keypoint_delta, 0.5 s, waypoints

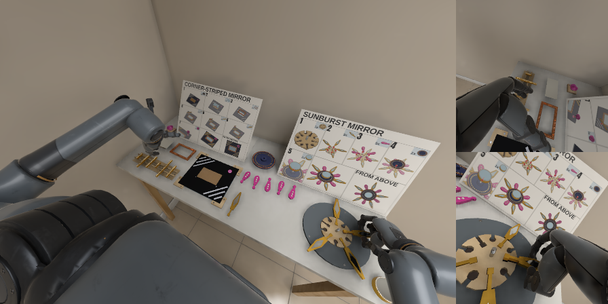R 460 591 156, -5 99 12, 44 -9 89, 8, tips 17 28 108, 25 61 110, 6 45 63, -14 43 56. L -255 447 469, 32 71 63, 89 -45 6, 96, tips 17 13 122, 29 -106 123, 6 -107 125, -18 -107 121. Base. Camera 612, 0 74 67, 100 0 0

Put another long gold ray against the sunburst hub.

R501508499503500508496501493t502508496i499490495m500500500r500500500 L500500500t500500500i500500500m500500500 B500500500
